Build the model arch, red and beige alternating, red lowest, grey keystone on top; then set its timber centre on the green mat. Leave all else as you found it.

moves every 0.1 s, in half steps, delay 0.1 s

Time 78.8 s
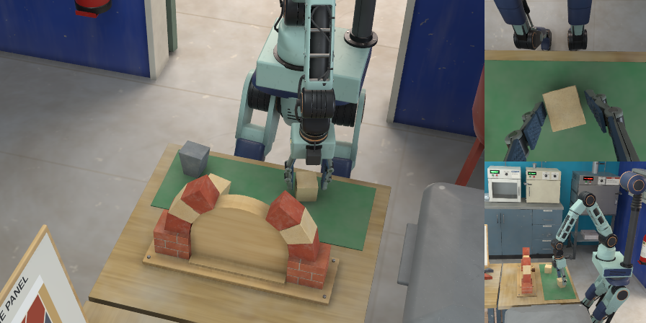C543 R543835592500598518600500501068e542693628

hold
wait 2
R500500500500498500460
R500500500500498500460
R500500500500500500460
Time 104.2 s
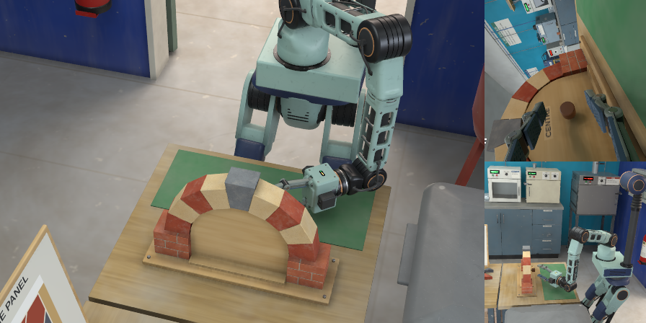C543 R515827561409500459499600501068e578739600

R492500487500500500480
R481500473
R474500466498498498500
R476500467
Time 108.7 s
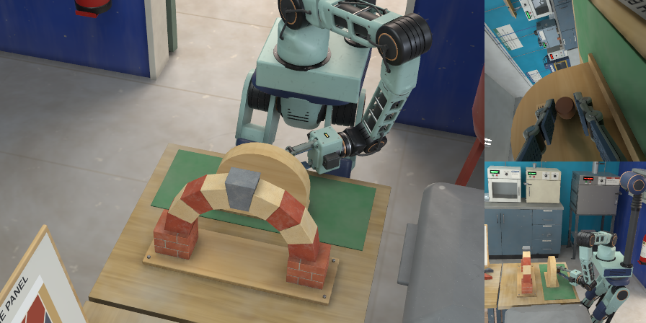C543 R520828596409500458500600500038e589743605

hold
hold
R503502504
R514500512
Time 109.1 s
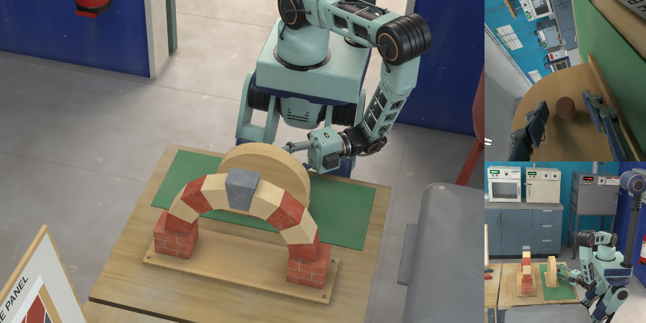C543 R520828596409500458500600500059e589743605

R528500522
R542496532
R547490537e521494517
R540468534
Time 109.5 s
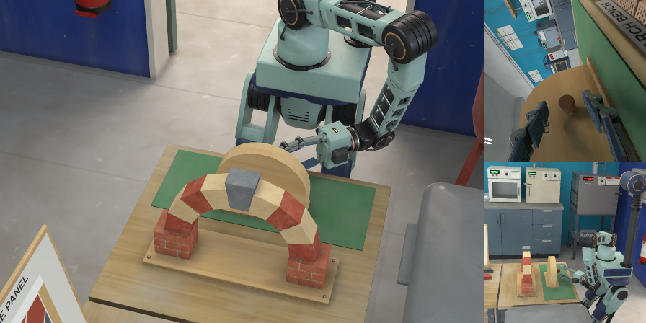C543 R527828601410500457500600500059e593743607

R529442526
R515420516
R506406509
R501406508
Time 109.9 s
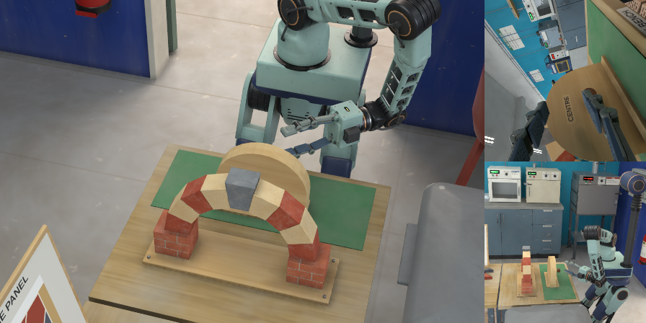C543 R533814606410501457501600500059e593731613

R501416506e462414537
R501434504e466436530
R498454502
R500476500
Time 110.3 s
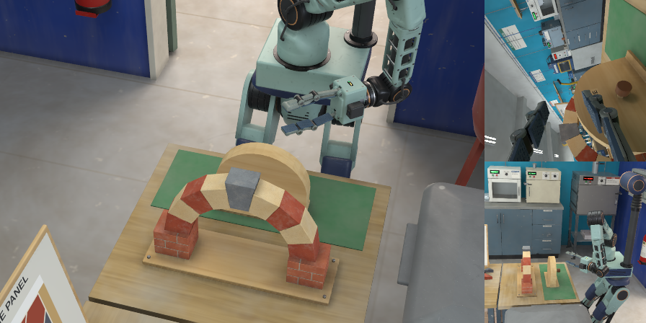C543 R533798607410501457501600500059e585712621

hold
hold
hold
hold
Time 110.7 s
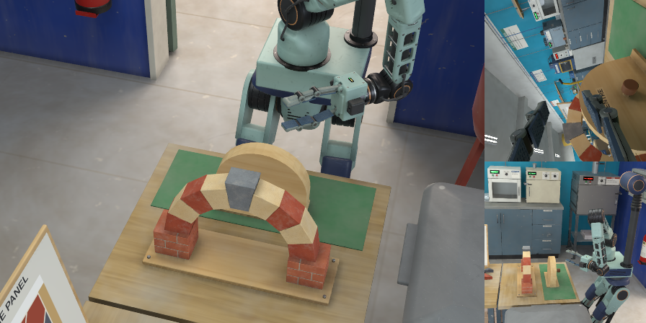C543 R533796607409500458500600500059e584710623

hold
hold
hold
hold
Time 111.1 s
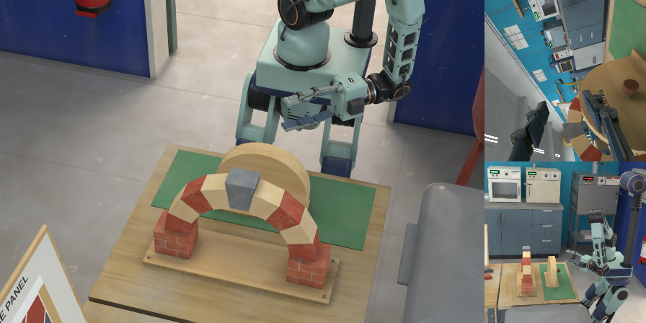C543 R533796607409500458500600500059e584710623

hold
hold
hold
hold
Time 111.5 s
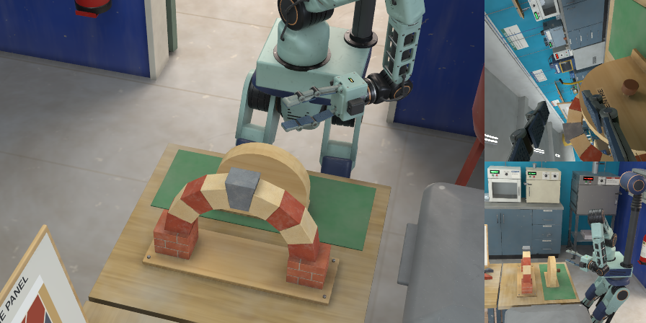C543 R533796607409500458500600500059e584710623

done
